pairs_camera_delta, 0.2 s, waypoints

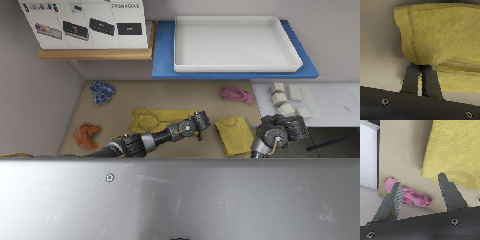R 396 21 692, -1 -3 100, -82 58 1, 55. L 97 9 822, 3 1 100, -99 -15 3, 7. Base. Head 0 64. Camera 1519, 0 -44 -90

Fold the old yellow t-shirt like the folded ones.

R: position x=+0 y=+0 z=+0 | L: position x=-2 y=+1 z=+3 rotation rx=+0.0 ry=-0.3 rz=+0.1 grip=+1 | base forward=+0 left=+0 turn_left=+0.0 | head pan=+0.0 tilt=-0.1
